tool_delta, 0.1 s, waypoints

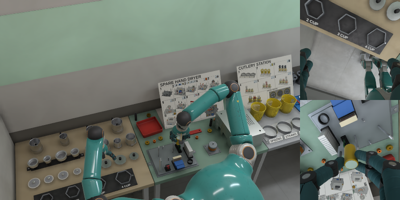R 145 1308 1114, -3 96 29, -100 -4 3, 15, tips 0 -16 145, 12 16 146, -12 15 147. L -246 1260 902, 0 100 0, 76 0 65, 126, tips 0 75 145, 12 -74 147, -12 -74 147. Base. Camera 2346, -1 68 74, 100 1 0

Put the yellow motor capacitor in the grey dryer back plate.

R500502500501500501486t500511495i500490497m500489496 L502499500 B440474481
